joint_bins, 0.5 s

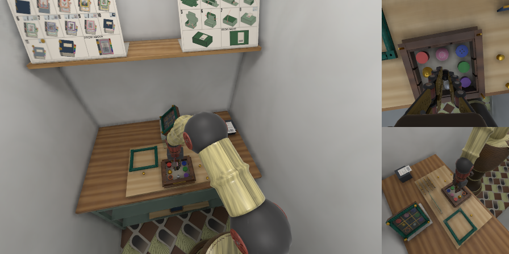R joints -35 32 29 86 0 33 24, 520 347 90, -1 0 -100, 18 -98 0, 12. Torso joints 338. Base. Camera 57 206 988, 67 8 -74, 12 -99 0

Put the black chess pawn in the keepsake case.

128 136 131 124 128 121 130 16 128 128 128 128
